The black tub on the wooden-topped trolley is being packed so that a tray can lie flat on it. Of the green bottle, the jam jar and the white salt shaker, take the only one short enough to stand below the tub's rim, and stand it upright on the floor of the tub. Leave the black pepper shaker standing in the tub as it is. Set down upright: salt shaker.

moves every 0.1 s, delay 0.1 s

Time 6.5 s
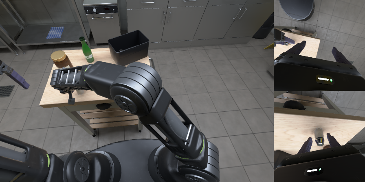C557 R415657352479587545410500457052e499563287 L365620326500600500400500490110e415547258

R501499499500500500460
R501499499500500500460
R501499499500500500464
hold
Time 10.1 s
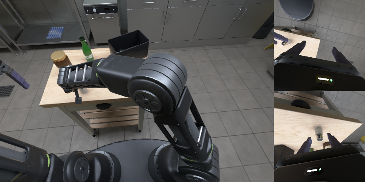C557 R421651350473584546414500449066e507555284 L365620326500600500400500490110e415547258

R496514508
R497511506
R498509504
R500504502
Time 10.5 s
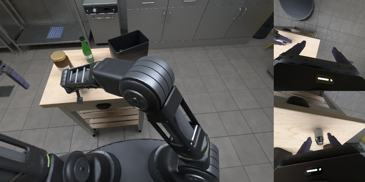C557 R419657353473584546414500449066e504559287 L365620326500600500400500490110e415547258

hold
hold
R501499499500500500460
R501499499500500500460
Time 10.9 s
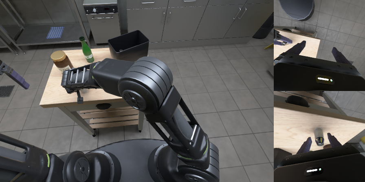C557 R419657354473584546414500449066e504559287 L365620326500600500400500490110e415547258

R501499499500500500460
hold
hold
R501499500500500500460
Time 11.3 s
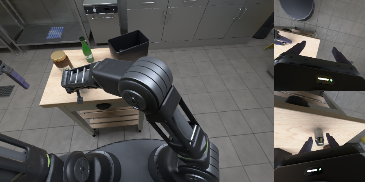C557 R419657353473584546414500449052e504559287 L365620326500600500400500490110e415547258

R501499500500500500460
R501499499500500500462
hold
hold
